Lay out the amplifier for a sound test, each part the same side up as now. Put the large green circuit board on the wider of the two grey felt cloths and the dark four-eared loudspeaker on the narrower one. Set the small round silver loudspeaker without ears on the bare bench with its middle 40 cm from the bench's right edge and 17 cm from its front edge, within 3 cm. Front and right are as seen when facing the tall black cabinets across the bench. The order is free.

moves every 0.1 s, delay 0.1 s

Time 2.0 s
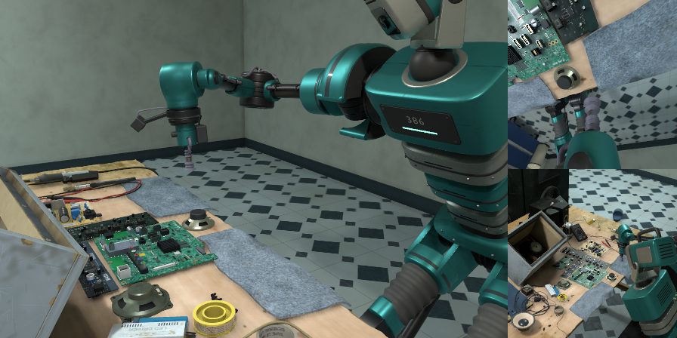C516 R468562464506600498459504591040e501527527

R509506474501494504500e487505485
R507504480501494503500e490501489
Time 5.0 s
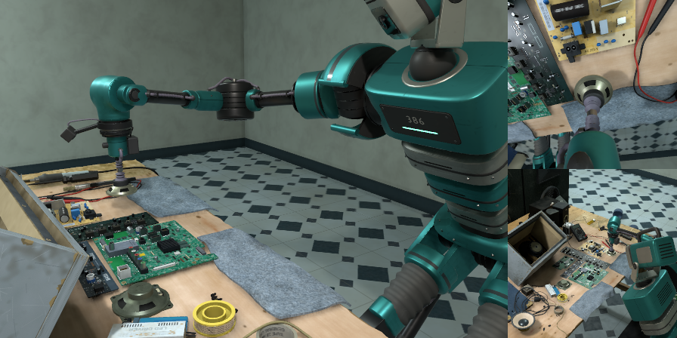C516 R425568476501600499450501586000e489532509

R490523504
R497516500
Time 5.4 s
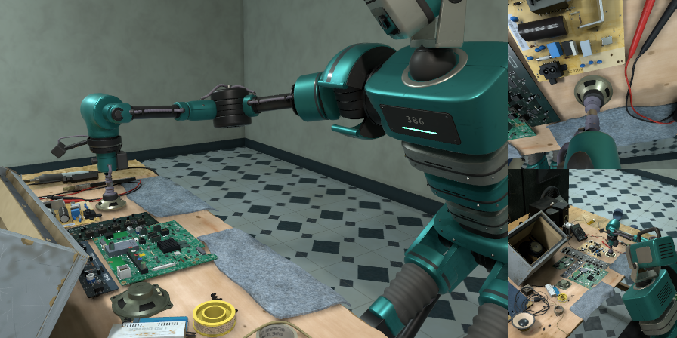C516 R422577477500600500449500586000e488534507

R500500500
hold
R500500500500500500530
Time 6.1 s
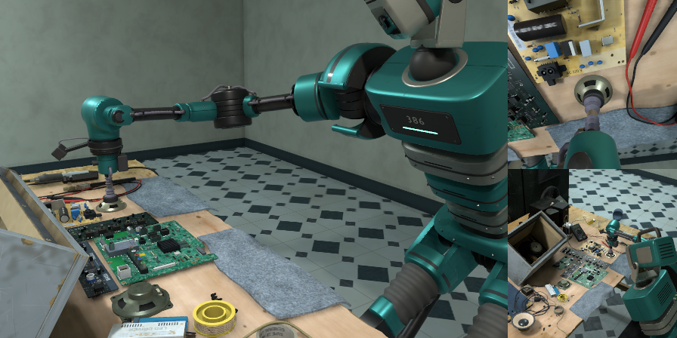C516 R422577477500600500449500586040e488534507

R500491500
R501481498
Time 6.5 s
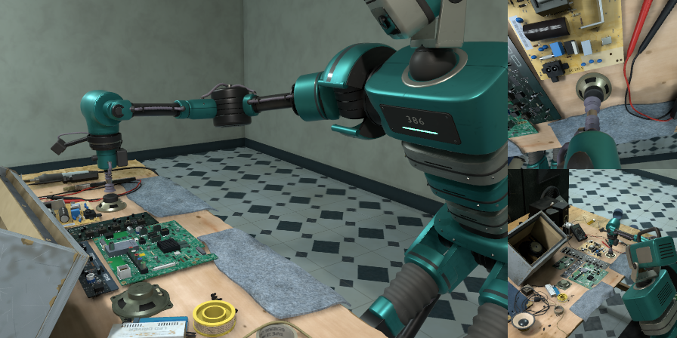C516 R422571476500600500449500586040e488532507

R516481464e496495493
R520493455e495500489
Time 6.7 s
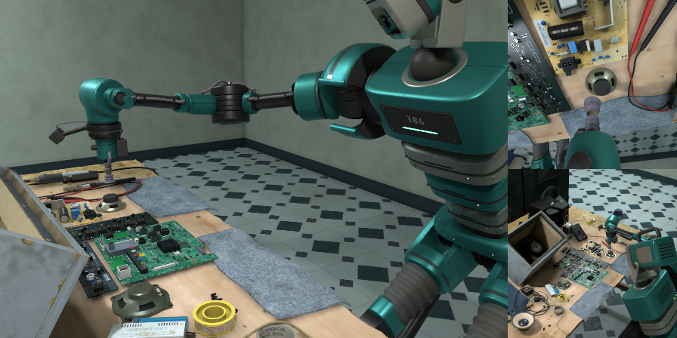C516 R425565470499600500450500586040e487531506

R522499451e494503485
R522501451
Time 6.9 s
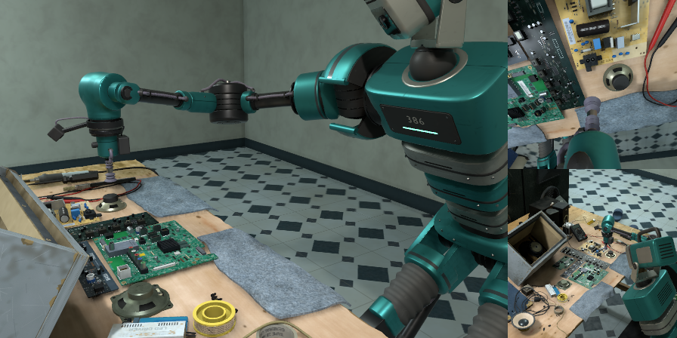C516 R429564459500600500450500586040e485532503

R521501451
R522501451
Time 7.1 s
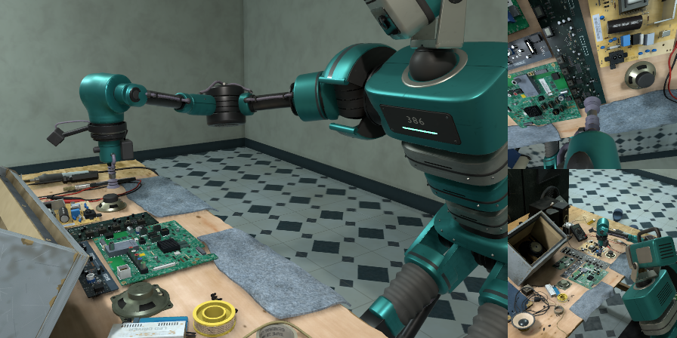C516 R434565448500600500450499586040e483533498

R522501451
R522501451
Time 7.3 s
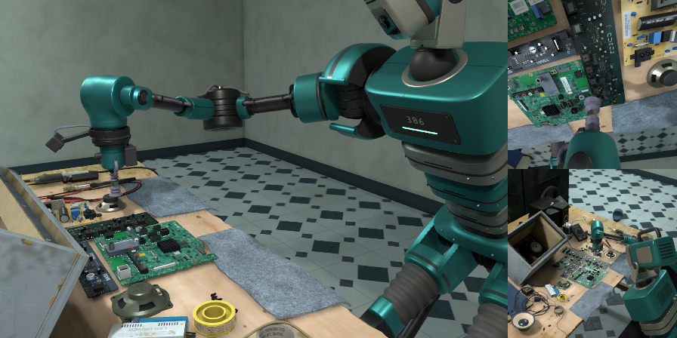C516 R438565437500600500450500586040e482535491

R521501451e495501468
R521501451e496498467
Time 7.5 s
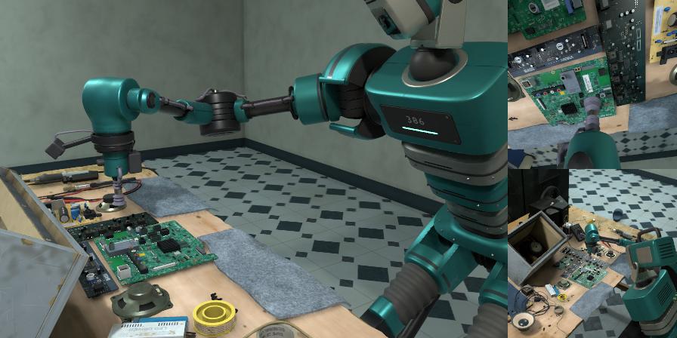C516 R443565426500600500449500586040e480535484

R522500451e496493466
R522500452e498494464
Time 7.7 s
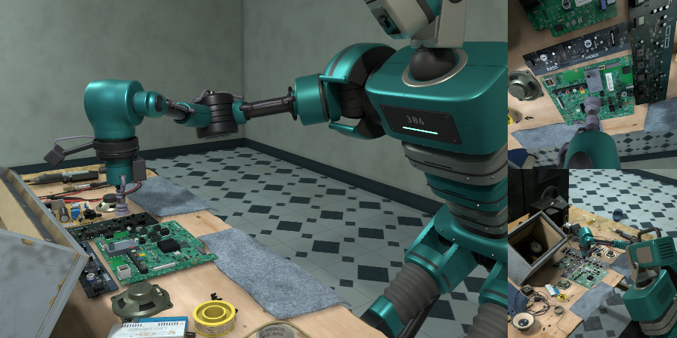C516 R447565414500600500449500586040e479534476

R522500452e501496461
R521501452
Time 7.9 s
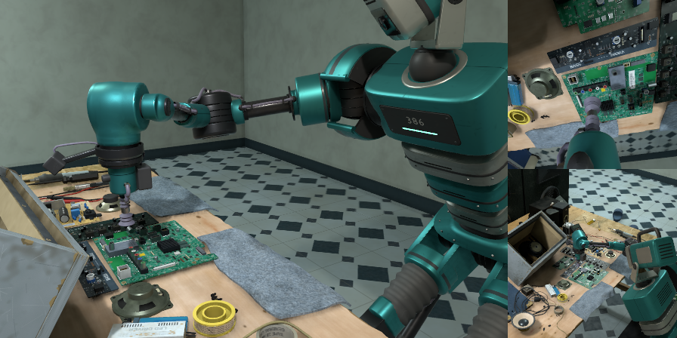C516 R452565404500600500449500586040e479533467

R519501457
R517500463
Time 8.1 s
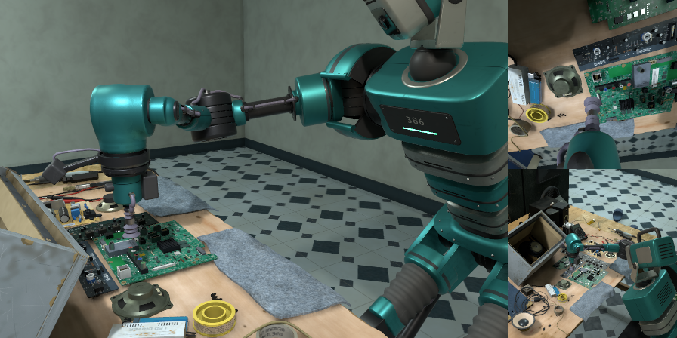C516 R456565393500600500450500586040e481533459

R511500475
R506500486
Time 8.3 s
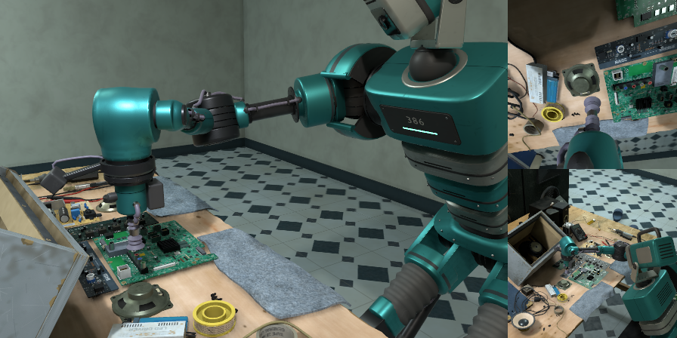C516 R460565385500600500449500586040e482533453

R503500494
hold
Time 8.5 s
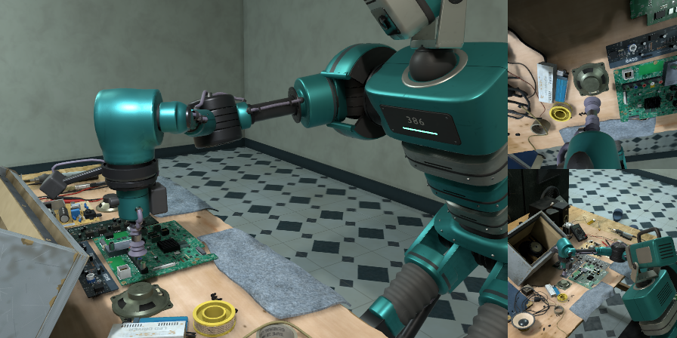C516 R460565383500600500450500586040e482532451

hold
hold
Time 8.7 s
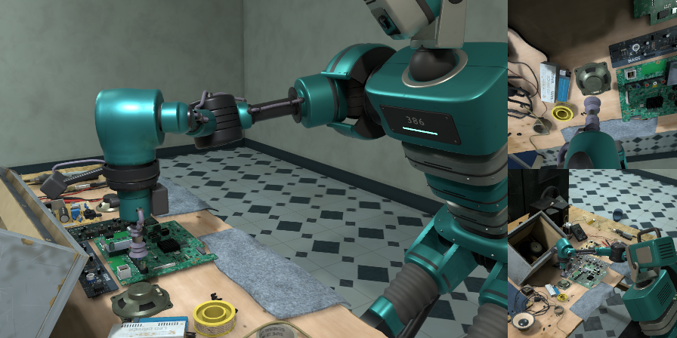C516 R461565383500600500449500586040e482533451

hold
R499508500
R498517501500500500460
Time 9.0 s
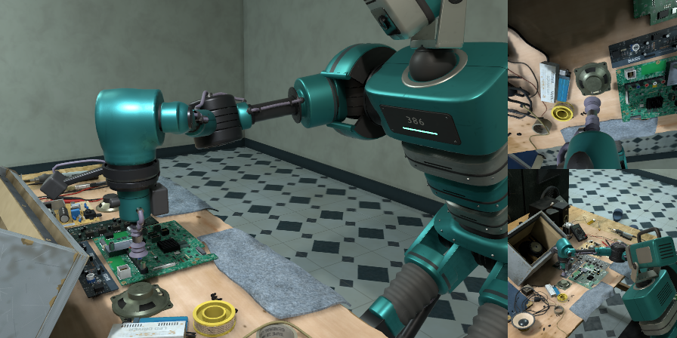C516 R460567383500600500450500586040e482533451

R498523501
R499526501
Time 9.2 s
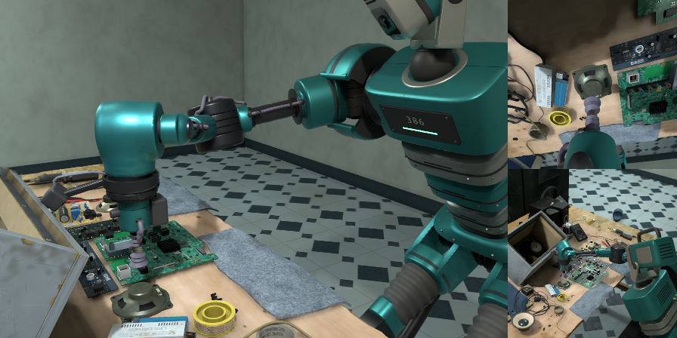C516 R460572383500600500449500586040e483536452

R500522500
R500514500
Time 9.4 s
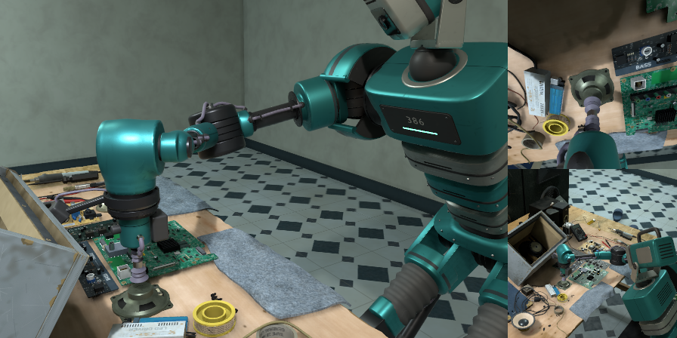C516 R460578383500600500449500586000e483538452

R500506500
hold
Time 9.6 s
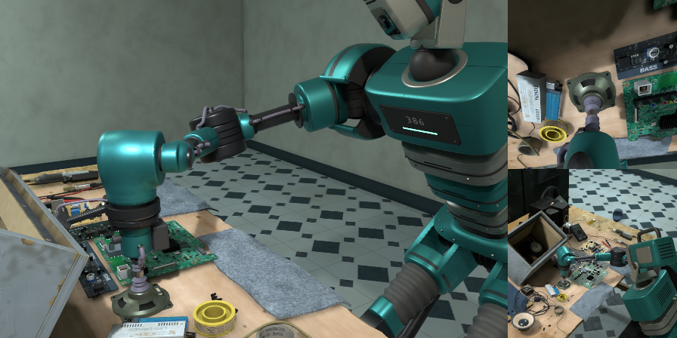C516 R460578383500600500449500586000e483539452

hold
R500494500
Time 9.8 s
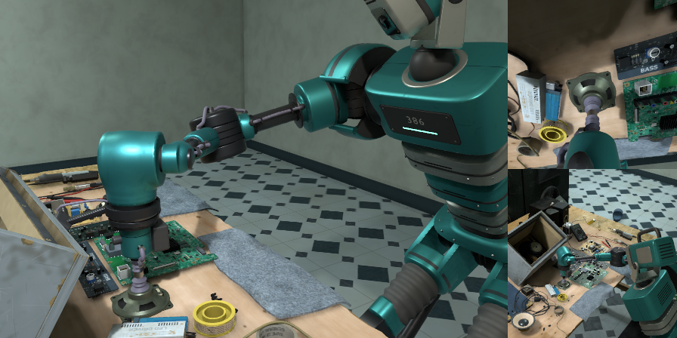C516 R460579383500600500449500586000e483539452

R502486501
R510477507e495490511
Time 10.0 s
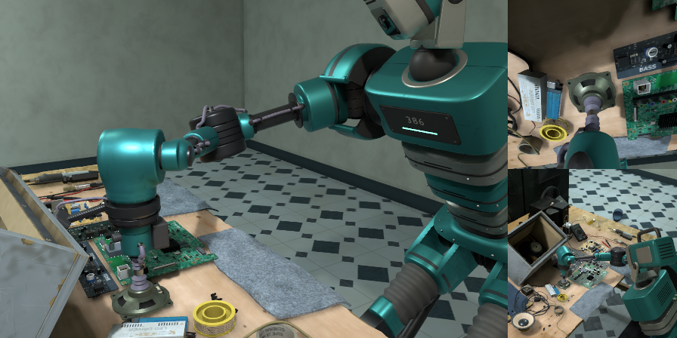C516 R461575384500600500450500586000e483538452

R519474514e493490518
R530482521e492492526
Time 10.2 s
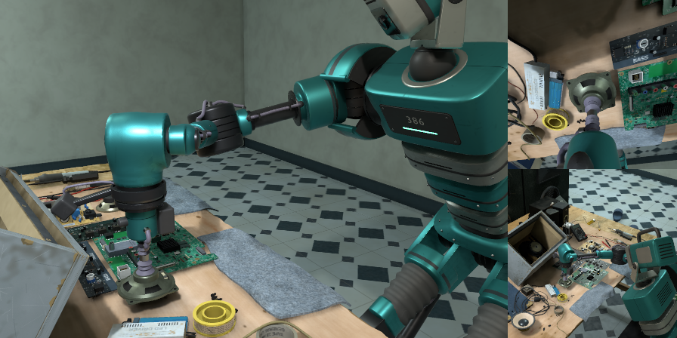C516 R464570386499600500449500586000e482536456

R539493526e492493531
R543498529e495499531
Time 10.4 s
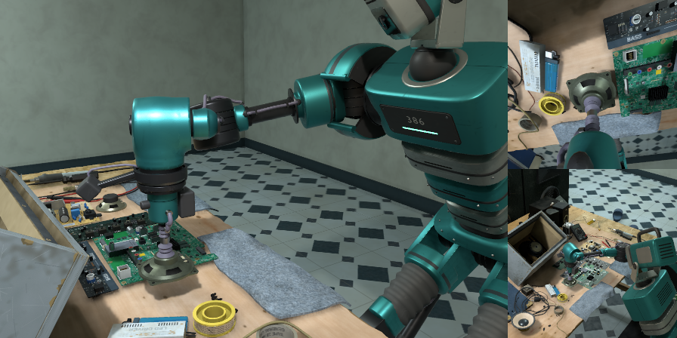C516 R473568392499600500449500586000e480534464

R543499530e498504528
R543501529e498498525
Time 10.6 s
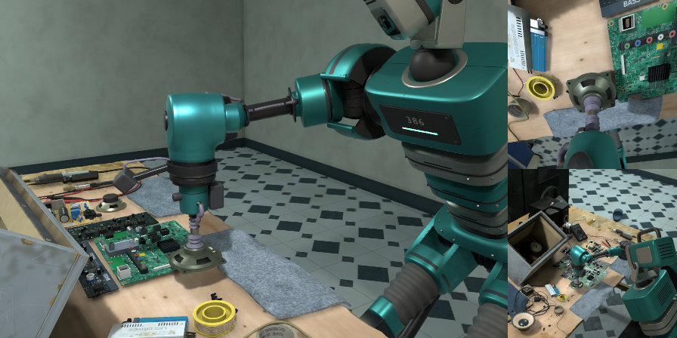C516 R485568400499600500449500586000e480535470

R541505527e498494522
R532514522e500501518
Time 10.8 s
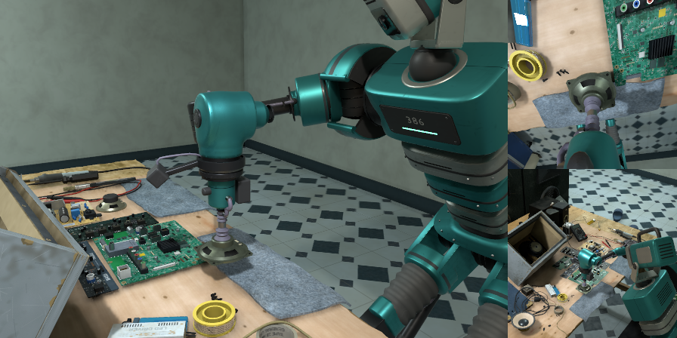C516 R492569404499600500449500586000e479534475

R521522514
R511520507
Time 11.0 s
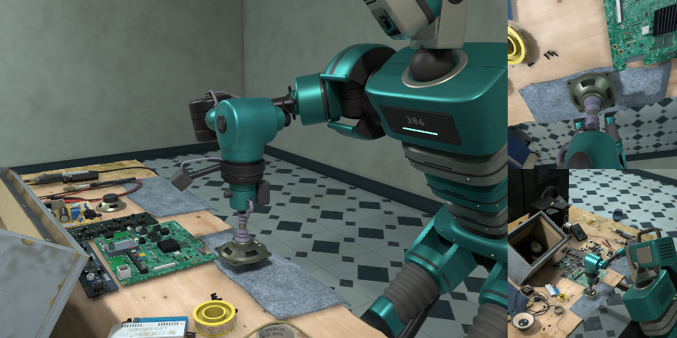C516 R497574407500600500449500586000e480536478

R503513502
R501507500
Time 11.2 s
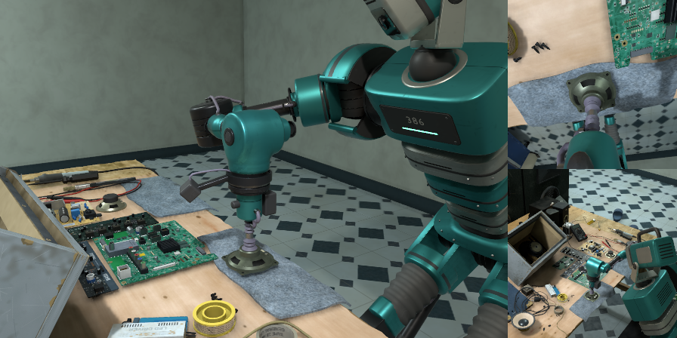C516 R498577408500600500450500586000e480538478

hold
hold
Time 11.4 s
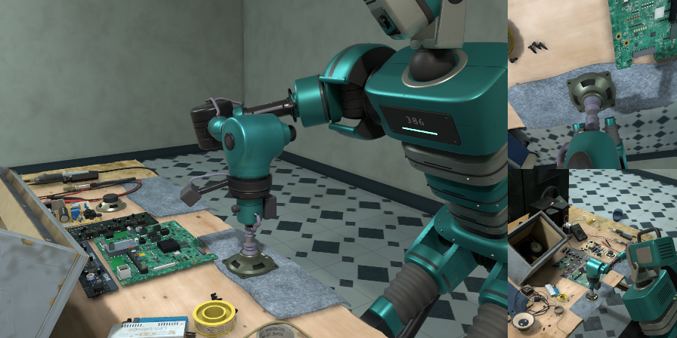C516 R498577408500600500449500586000e480538478

hold
R500501500500500500530
hold
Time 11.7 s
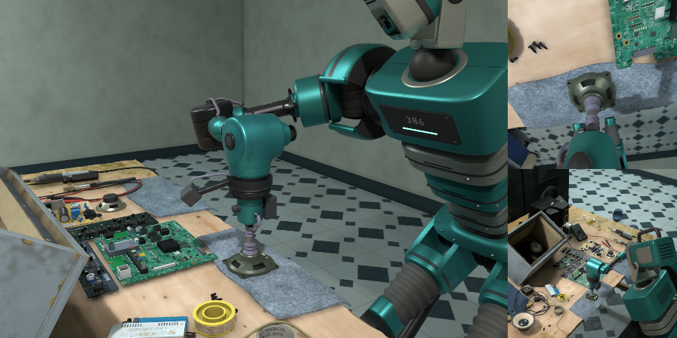C516 R498577408500600500449500586000e480538478

hold
hold
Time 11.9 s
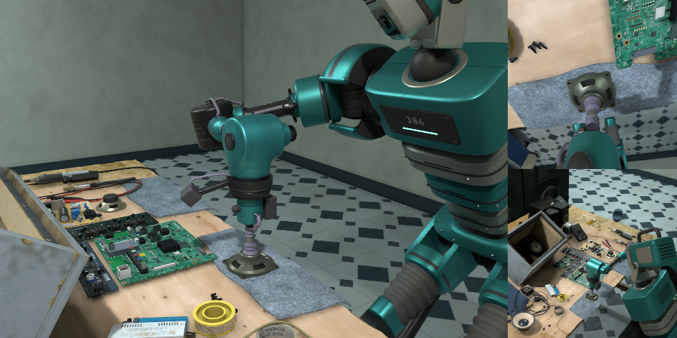C516 R498578408500600500449500586040e480538478

hold
hold
R499495500
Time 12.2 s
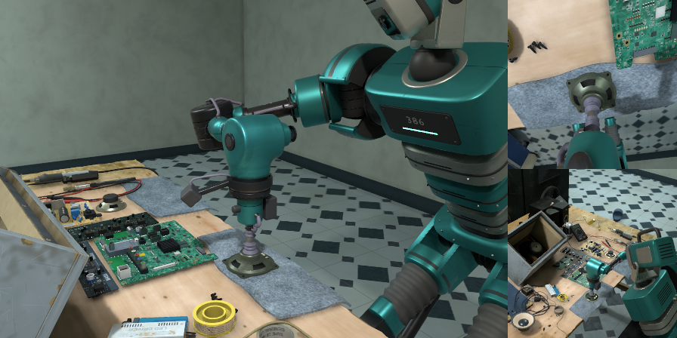C516 R498578408500600500449500586040e480538478

R499486500
R493477502
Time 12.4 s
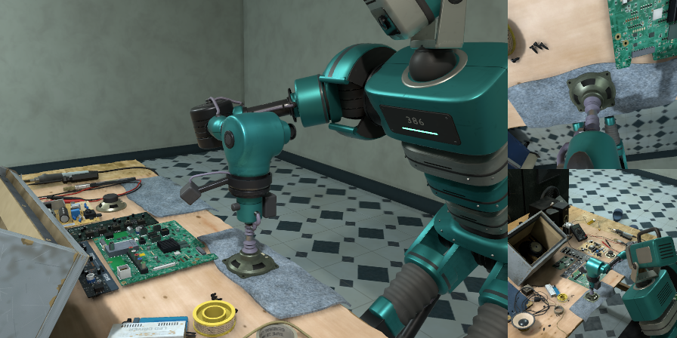C516 R498575408500600500450500586040e480537478

R482470505
R468474508
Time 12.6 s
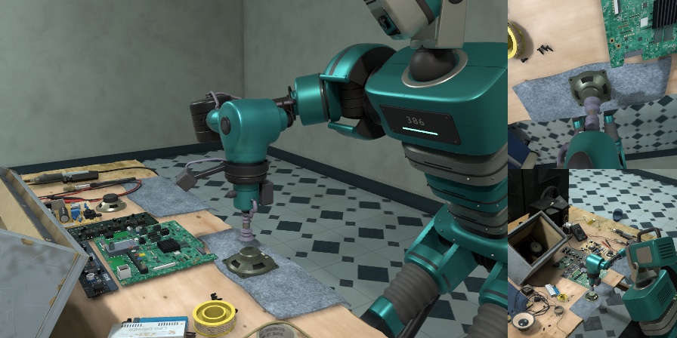C516 R494568409500600500449500586040e480533480

R455488510
R449498511
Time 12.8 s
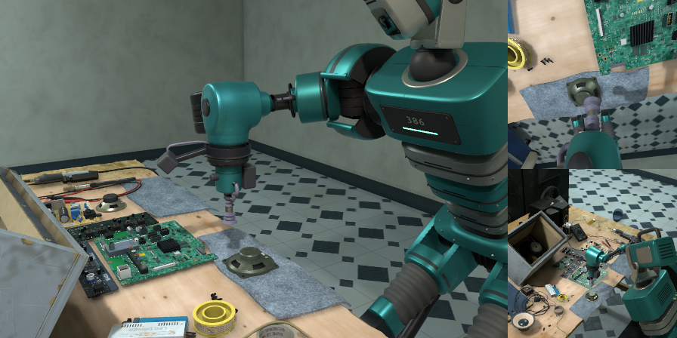C516 R484565411500600500450500586040e480531483

R448500512
R447500513e501495510
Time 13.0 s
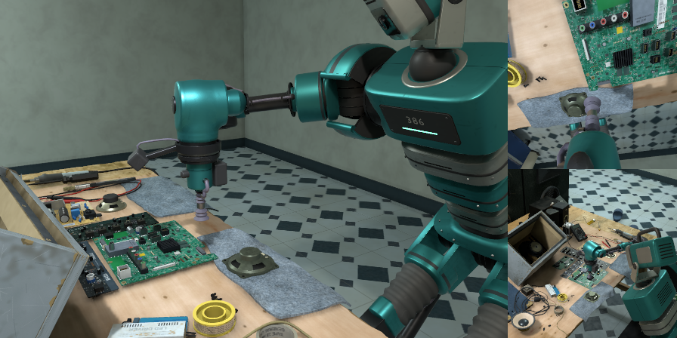C516 R473565414500600500450500586040e480531486

R447501512e500494504
R450501511
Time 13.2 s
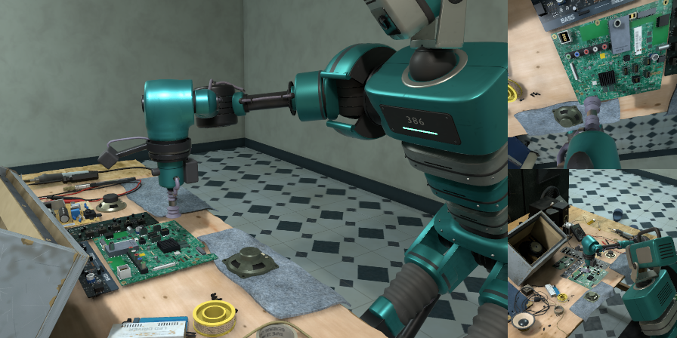C516 R461565417501600500450500586040e480529487

R457502510
R467501508
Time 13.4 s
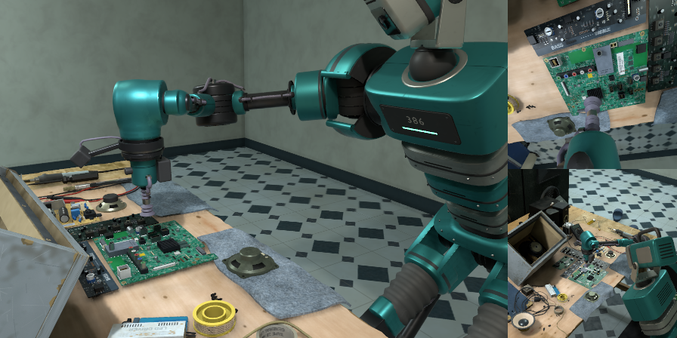C516 R449565421501600500450500586040e480529486

R479500505
R489500502
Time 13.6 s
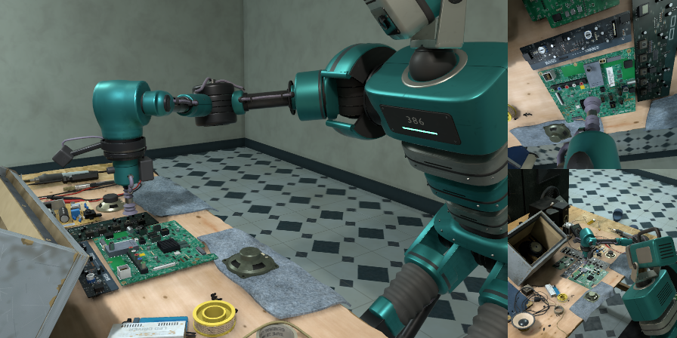C516 R446565422500600500450500586040e480529486

hold
hold
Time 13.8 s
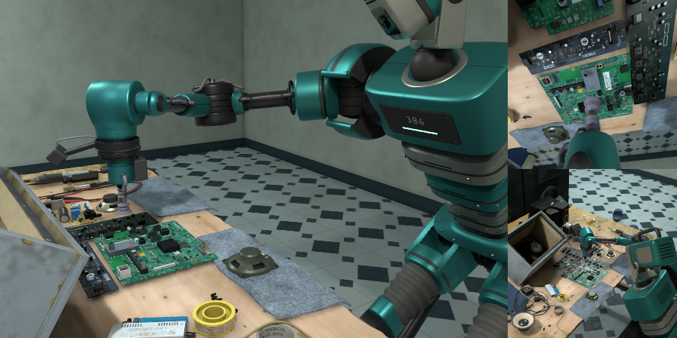C516 R445565422500600500449500586040e480529485

hold
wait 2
R500509500
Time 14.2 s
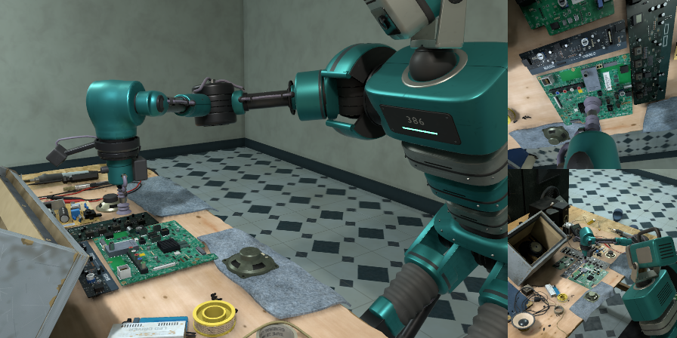C516 R445565422500600500449500586040e480529485

R500518500500500500460
R500526500
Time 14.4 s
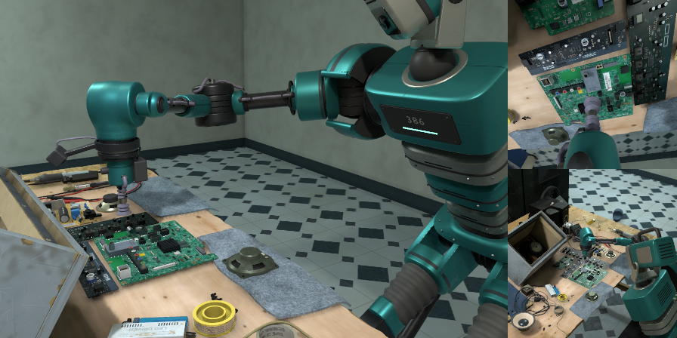C516 R445568422500600500450500586040e480531485

R500531500
R500525500
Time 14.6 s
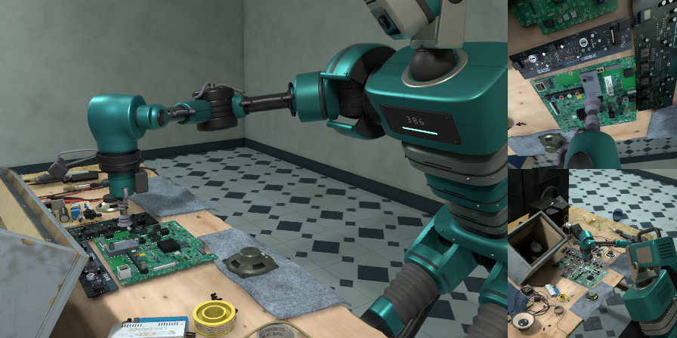C516 R445574422500600500449500586000e480534485

R500515500
R501507500
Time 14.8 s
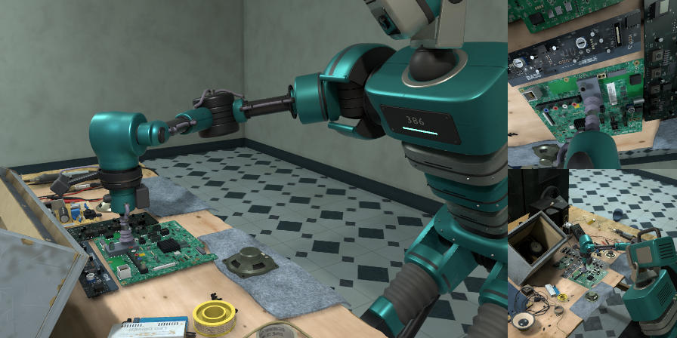C516 R445579422500600500449500586000e481535485

hold
R500501500
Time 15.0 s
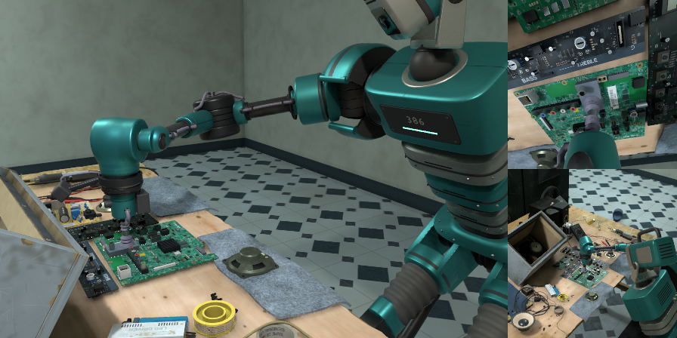C516 R445580422500600500449500586000e481535485

hold
R500500500
